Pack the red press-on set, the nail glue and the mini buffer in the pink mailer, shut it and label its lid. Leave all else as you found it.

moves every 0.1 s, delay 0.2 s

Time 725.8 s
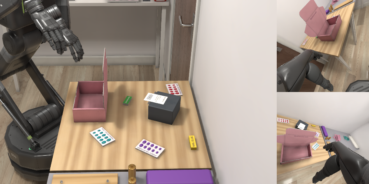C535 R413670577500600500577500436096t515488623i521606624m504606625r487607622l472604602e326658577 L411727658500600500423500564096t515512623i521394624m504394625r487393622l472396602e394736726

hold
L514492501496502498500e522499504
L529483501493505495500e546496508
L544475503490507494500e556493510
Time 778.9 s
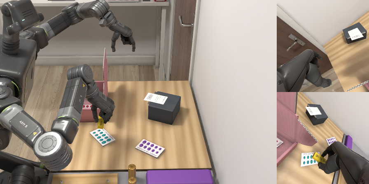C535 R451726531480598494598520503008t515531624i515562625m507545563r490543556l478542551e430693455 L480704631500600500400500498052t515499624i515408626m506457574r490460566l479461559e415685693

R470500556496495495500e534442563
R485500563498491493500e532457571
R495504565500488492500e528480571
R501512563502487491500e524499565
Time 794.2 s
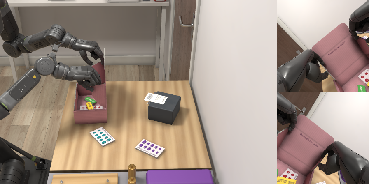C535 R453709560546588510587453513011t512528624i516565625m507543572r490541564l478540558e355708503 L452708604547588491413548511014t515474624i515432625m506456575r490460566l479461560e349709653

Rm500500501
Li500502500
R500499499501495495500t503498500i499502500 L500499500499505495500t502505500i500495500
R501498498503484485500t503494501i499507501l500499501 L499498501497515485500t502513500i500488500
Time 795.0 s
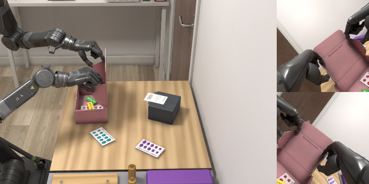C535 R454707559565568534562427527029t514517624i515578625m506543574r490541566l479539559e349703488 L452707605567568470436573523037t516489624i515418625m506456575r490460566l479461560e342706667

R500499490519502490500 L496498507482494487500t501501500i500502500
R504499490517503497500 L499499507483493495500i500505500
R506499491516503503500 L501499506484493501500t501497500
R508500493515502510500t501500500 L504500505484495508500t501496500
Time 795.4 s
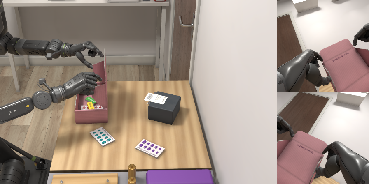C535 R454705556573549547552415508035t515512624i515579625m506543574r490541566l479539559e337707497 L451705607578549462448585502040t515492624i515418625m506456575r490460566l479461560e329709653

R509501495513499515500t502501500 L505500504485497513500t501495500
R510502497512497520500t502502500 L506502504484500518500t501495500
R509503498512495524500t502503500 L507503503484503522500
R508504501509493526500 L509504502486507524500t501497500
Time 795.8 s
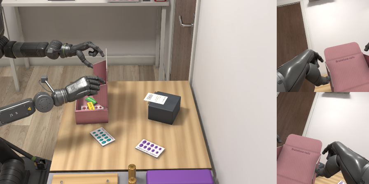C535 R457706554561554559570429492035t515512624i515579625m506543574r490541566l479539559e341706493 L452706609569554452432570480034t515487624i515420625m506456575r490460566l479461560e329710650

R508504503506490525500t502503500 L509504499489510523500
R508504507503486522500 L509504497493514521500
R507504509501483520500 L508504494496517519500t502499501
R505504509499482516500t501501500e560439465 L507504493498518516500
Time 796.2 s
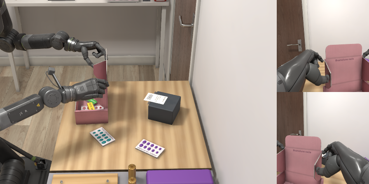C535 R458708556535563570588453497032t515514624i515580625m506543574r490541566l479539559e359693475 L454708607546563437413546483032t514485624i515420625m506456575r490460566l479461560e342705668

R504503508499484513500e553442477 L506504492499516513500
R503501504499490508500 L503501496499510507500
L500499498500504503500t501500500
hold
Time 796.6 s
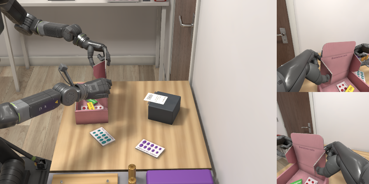C535 R460710558508567573594471517032t515515624i515580625m506543574r490541566l479539559e379672464 L456710604520568429404529501031t515485625i515420625m506456575r490460566l479461560e359693684

L498498499t501501500
Rt501500500
hold
hold
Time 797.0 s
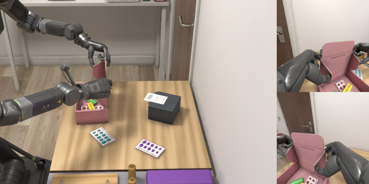C535 R459710558507568573594471518032t515515624i515580625m506543574r490541566l479539559e380671464 L455710604519568429404529502032t515485625i515420625m506456575r490460566l479461560e360693684

hold
R499499502
Lt501500499
hold
hold
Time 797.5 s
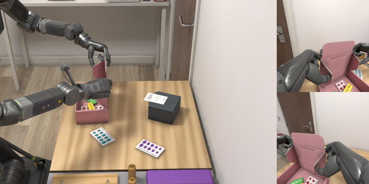C535 R459710559507568573594471518032t515515624i515580625m506543574r490541566l479539559e380671464 L456710604519568429404529502033t515486625i515420625m506456575r490460566l479461560e360693684

hold
R498500501500498500500t500505500i500494500 L499501499499502499500t501494500i500506500
R497501502500496500500i500490500 L497502498499504499500t500493501i500508501
R495503503500494500500i500495500 L495504498500505501500t500495500i500504500m500500499r500500499l500500499
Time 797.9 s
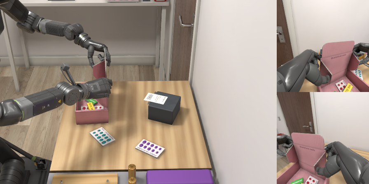C535 R459710559506567574594471519030t515516624i515578625m506543574r490541566l479539559e381670464 L456710604518567429404529503031t515485624i515422625m506456575r490460566l479461560e360692685

R493506500500495501500t501504500i500502500 L493505498500504501500t501492499i501507499m500500497r500500497l500500497
R492509496500497499500 L490508498500503499500t501492499l501500497
R489511495500497497500t500501500i500495500 L487511499500503497500t501491499i501508499m500500497r500500497
R486512497501497495500t501505499i501490499m500500498r500500498l500501498 L485513499500502495500i500508499m500500497r500500497l501499498
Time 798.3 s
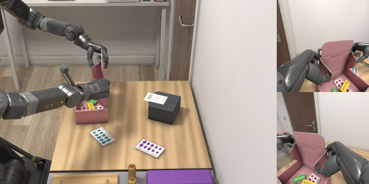C535 R456713559502567574592470525026t515519624i515577625m506543574r490541566l479539559e387659462 L452713603514567427405530509021t515478624i515427625m506456572r490460564l479461557e361690688

R486513498502497493500t501507499i501489499m500500497r500500497l501500497 L486515499499502493500i500508499m500500497l501500498
R486516498502497492500t501508499i501491499m500500497l501500497 L486517498499502492500t500495500i500509499m500500497r500500497l500500498
R487517499503497492500t501507499i501492498m500500497r499500497l501500497 L487517498499503491500t500495500i501508499m500500497r500500497l500500498
R489517499503498491500t501506499i501492498m500500497r499500497 L489517498499503491500t500494499i501507499m500500497l500500498
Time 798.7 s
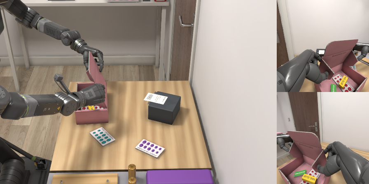C535 R451718558505565576588461528018t515523624i516569625m507543571r491540563l479539556e387658462 L447718602519565426409539511016t515475624i515431625m506456568r490460560l479460554e357689690

R491516500503498491500t501506499i500493499m500500497l500500498 L491517500499502490500t501492499i501507499m500500497r500499497l500499498
R493516499503498491500m500500497r500501497l500500498 L494517501499502490500t501494499i500505499m500500497
R495515499503497491500m500500497l500500498 L495515501499503490500t501497500i500502500m500499499r500498499l500499499
R497513500503496491500t501506499i500495499m500500497r500501497l500501498 L497513501498503491500t501499500i500501500m500500501r499499501l500500501
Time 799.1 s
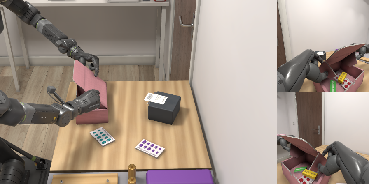C535 R448724557510561578582450528014t515526623i516566625m507544567r490540560l479539554e386663463 L444724602524561425415551513012t515472624i516434625m506456564r490459557l479459552e360684694

R498511500503496492500m500500497 L498511501498504492500t501500500i499500500m500500503r500499502l500500502
R499508500502497495500t501503500i500497500m500501498r500501499l500501499 L499507500499503495500t501500500m500501504r500500503l501501503
R500504500501499498500t502501500i500499500m500501500l500501500 Lt501501500i499500500m500500504r500501503l501501503
Rt502500500m500500502r500500501l500501501 Lm500500503r500501503
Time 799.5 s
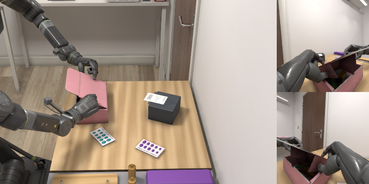C535 R447727557513557581574440530012t514527623i516565625m507544564r490542557l478540552e388666466 L443728603527556422422560516014t515474624i515432625m506456567r490458559l478459554e364682694

Rt501499500i499500500m500500503r500500502l501500502 Li500499500m500500503r500501503l500500502
Ri500501500m500500504r500499503l501499503 Lt501500500l500500502
Rt501498501m500500504r500499503l501499503 Lm500500502
Rm500500504r500499503l500499503 Lm500500502r500500501
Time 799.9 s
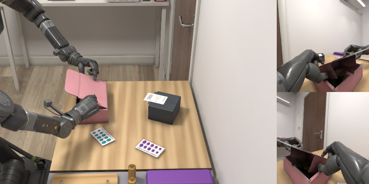C535 R447728557513556582574439530015t515526623i516567625m507544567r490541560l479540554e388666466 L443728603527556422422560516016t515474624i515431625m507457571r490460563l479460557e365682694

Rt501500501i500498500 Lt500499500i500502500m500500501
Rt501502500i500496500 L500499499500500499500t500498500i500504500
R501498500499499502500i500498500m500500499 L500499499500502500500t501498500i501503500m500500499r500500499l500500499
R504494494494498506500t500493501i499506501m500500501r500500501 L500499501501508503500t501502500i500498500m500499500r499500500l500501500
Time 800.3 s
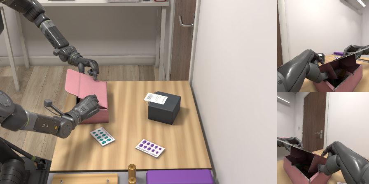C535 R447728557513557582574440530016t515525624i516567625m507544570r490541562l478539557e388666466 L443728603527556422422560516015t514474624i515432625m507457572r490460564l479460558e365682694

R508489488489498511500t500482501i499519501m500500502r500500502l500500502 L501499503502513507500t501508500i500492500m500500502r500500502l500500501
R513484484485502516500t500477500i499525500m500499504 L501499504504515511500t501511500i500490500l500500502
R515481486482507518500t501479499i500519499r500500502 L500499504505515513500t501510500i500492500r500500502
R515478493480512519500t501490499r500500502l501500501 L500498504506513514500t500508500i500496500m500500501
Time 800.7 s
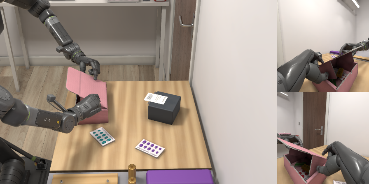C535 R450725553503568574581455538040t514509625i515584627m507544572r490541564l478539558e390656463 L443728603511560421421553529025t515480624i515423626m507457573r490460565l478461558e375672696

R513478503478513521500l501500501e502489498 L499497504507512514500t500507500
R514485517476513524500e522494517 L499497503507510514500t500504500
R517495530475512526500 L499497503507508513500t500499500
R517506539477510528500 L499498503505505509500i500503499
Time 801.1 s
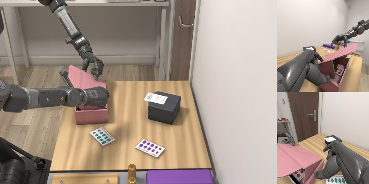C535 R456718554488587548596498528054t515499624i515594625m507543574r490541566l479539559e393650463 L442727605483567427419532548036t515489624i515418626m507457574r490460566l478461559e389657695

R514512542479506528500
R509514541483500527500 L499499500t500499500i500502500
R502512539489496525500t503503501 Lt500495500i500503500
R494510533494497517500 Lt500490499i500507500m500500498r500500498l501500499
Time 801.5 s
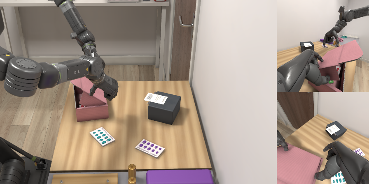C535 R461723569455585526589541519056t510497624i515594625m507543574r490541566l479539559e413647488 L442727606477568430418526552035t515488624i515420625m507457574r490460566l478461559e393651694

R488509526498499509500t509504501 Lt501490500m500500497r500500497l501500498
R488508517t513505502 Lm500500497l501500497
R491508512t519507503 Lt504491500i501506500m500500497r500500497
Rt522509503 Lt505492500i500504500m500500497r500500497l500500498
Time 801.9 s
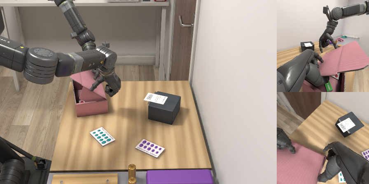C535 R458725577444580521582553520058t499495622i515594625m507543574r490541566l479539559e418650501 L442727607478568430418526551032t512486624i515423625m507457571r490460563l479460557e393651694

R497504506500502499500t526511504 Lt506494500i500501500m500500497l500500498
Rt528513504 L498498492t506496500m500500497r500499498l500499498
Rt531514503 Lt505497500i499499500m500499499
Rt533516503 Lt505497501m500500501r500499500l500500501
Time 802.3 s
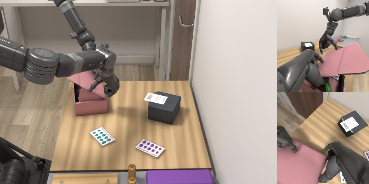C535 R457726577443579521582554520059t499494621i515594625m507543574r490541566l479539559e418651502 L442727608478568430419527551032t512487623i515423625m507457568r490460561l479460555e392651694

Rt534518502 Li500498500m500500503r500500502
Rt534518501 Lt504496501l500501502
Rt534519500 Lt504492500i501502500m500500502r500500502
Rt533519500 Lt504487500i501507500m500500499r500499500l501500500
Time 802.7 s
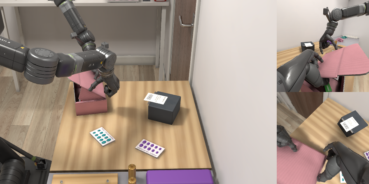C535 R457726577443580520582554521056t505497623i515594625m507543574r490541566l479539559e418651502 L442727608478568430419527551039t511492623i515420625m507456570r490459562l478460556e392651694

Rt533519499 Lt505481499i502513499m500500497r500499498l501499498
R492501526500501500500 L498495491501500500500t506473498i503521497r500500497
R483501559500496503500t533519499e509503549 L497491492502499500500t506473497i502522496r500500497
R479502571500494501500 L495485492503497501500i502523495m500499499l500500499
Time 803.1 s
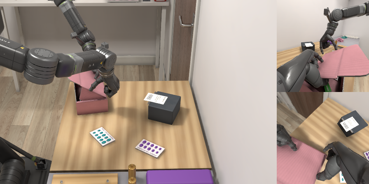C535 R457726578442579519581554522054t505499623i515594625m507543574r490541566l479539559e418651504 L443727609479568430418527551032t510486622i515422625m507456567r490459560l479460555e392651695

R483502553502498496500t543518502 L492479488503494501500t508477498i502522495
R487503528504503491500t552509509i500498500 L486475481505491501500t509478498i503521495m500500499
R493508501503505488500t508499500i500499500 L481478485509487502500t504478495i502517495m500500499r499500500
R492509496504503488500t494497501 L472478490508487502500t503480495r499499499l500499499
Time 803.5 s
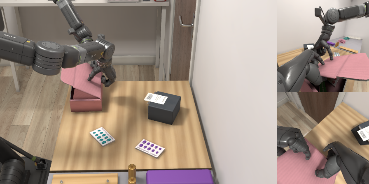C535 R452726597442580515580552529047t527506624i515594625m507543574r490541566l479539559e420651516 L440721609485570430414526544008t513471621i517439622m507456566r490458559l479460554e386649700

R491511497503502488500t493503501i500501500 L463488506507488501500t502482495i501512496
R492513498503501488500t495507501 L457497521507489501500t503479493i502516494m500500499e443510522
R495508499504501488500t493502500 L458503515508489501500t502480492i503519493e453510514
R496504497504501487500t494499500 L465504488507487501500t502478491i504521491m500500499r500500499l500500499e472526499
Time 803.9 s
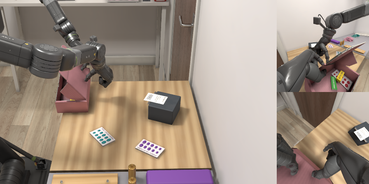C535 R450729596455587521587539530052t521502625i515594625m507543574r490541566l479539559e419652510 L427717611495576435407521531000t513463621i517443622m507456565r490458558l478459553e366655709

R496504496505500486500t495498500e497502486 L471508465507485502500t502476490i504523490
R496504496505500486500 L478512454508485503500t501475489i504524489m500499499
R497504497505500488500 L483516454508486503500t500474488i505526488
R498503499503500492500 L488520461508488503500t499473487i505528486r500499499
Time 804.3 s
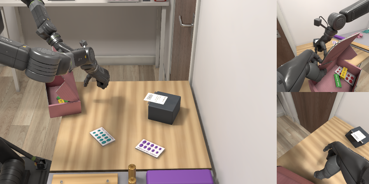C535 R449731596474593527593518531053t515500625i515594625m507543574r490541566l479539559e418653504 L415719599508582443402518512000t516463622i517442623m507455564r490458557l478459552e359669705

R500501499502500495500 L493522470507491504500
R500500500 L498520482t496474487i506530484m500500499l501500499
L500518490t493474487i506531484
L500517495t500474487i506530485
